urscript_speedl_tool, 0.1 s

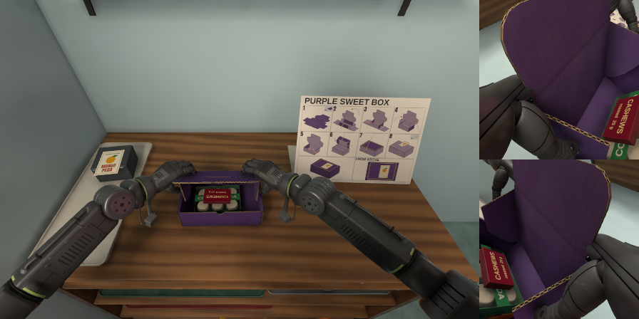R 36 517 411, -41 82 40, -63 -57 53, 61, tips 13 2 104, 18 76 105, 4 76 105, -10 76 102, -23 77 91. L -152 516 410, 34 82 46, -57 57 -59, 45, tips 11 -11 104, 18 -70 105, 4 -67 105, -10 -63 102, -23 -65 92. Base. Camera 1498, 0 72 69, 100 0 0

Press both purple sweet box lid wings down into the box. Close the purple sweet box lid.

speedl(in_tool([0.000, 0.000, 0.000, 0.00, 0.00, 0.00]), a=5) # right
rq_move(72) # right
set_thumb([0.000, 0.000, 0.000]) # right
set_index([0.000, 0.000, 0.000]) # right
set_middle([0.000, 0.000, 0.000]) # right
set_ring([0.000, 0.000, 0.000]) # right
set_little([0.000, 0.000, 0.000]) # right
speedl(in_tool([0.000, 0.000, 0.000, 0.00, 0.00, 0.00]), a=5) # left
rq_move(117) # left
set_thumb([0.000, 0.000, 0.000]) # left
set_index([0.000, 0.000, 0.000]) # left
set_middle([0.000, 0.000, 0.000]) # left
set_ring([0.000, 0.000, 0.000]) # left
set_little([0.000, 0.000, 0.000]) # left
set_base([0.000, 0.000, 0.00])
